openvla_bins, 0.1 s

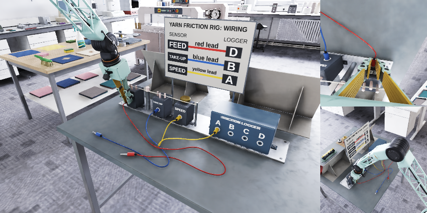R -180 -42 1131, 19 71 68, -82 -26 50, 17. Camera 582, -2 -87 -48

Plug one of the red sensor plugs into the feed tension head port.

128 128 128 128 128 128 43
